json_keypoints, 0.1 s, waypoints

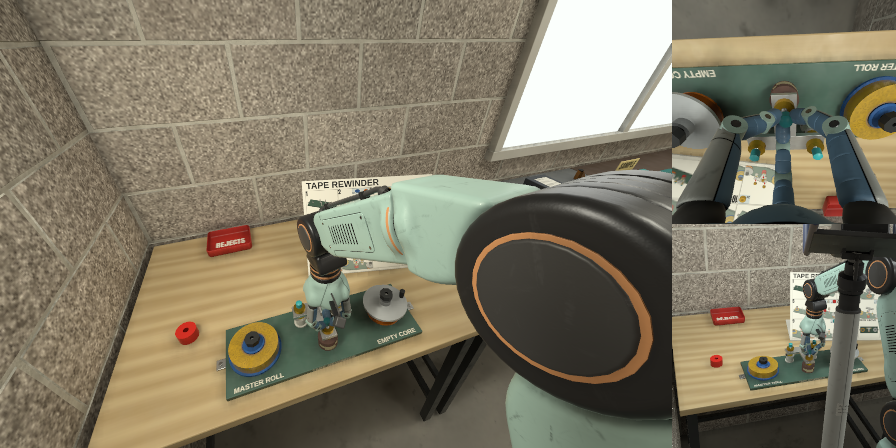R 424 202 94, -1 0 -100, 29 96 0, 8, tips 0 -11 146, 12 9 146, -9 4 145. Base. Camera 65 204 619, 81 -5 -58, -6 -100 0
{"arm": {"points": [424.6, 202.0, 214.3, 419.7, 188.4, 94.3, 427.7, 214.9, 94.2], "thumb": [0.0, -10.9, 146.5], "index": [11.6, 9.0, 146.4], "middle": [-9.2, 3.8, 144.7]}, "base": [0.0, 0.0, 0.000]}

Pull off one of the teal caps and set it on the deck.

{"arm": {"points": [424.8, 202.0, 220.3, 418.6, 184.6, 100.4, 428.8, 218.7, 100.2], "thumb": [0.0, 10.6, 133.5], "index": [-12.3, -10.6, 126.4], "middle": [13.3, -5.7, 128.7]}, "base": [-0.4, -0.3, 0.000]}
